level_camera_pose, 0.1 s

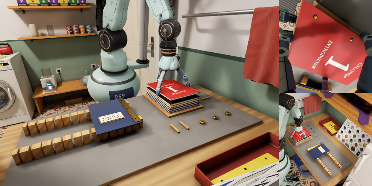R 123 287 717, 0 100 2, 41 2 -91, 142, tips 0 -85 143, 80 44 140, -80 45 140. Base. Camera 363, -2 40 92, 100 4 0
R531572429500600502541502409142t500500500i500500500m500500500 B500500500

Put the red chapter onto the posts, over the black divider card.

R531573429500600502541501409142t500509503i477493508m523493508
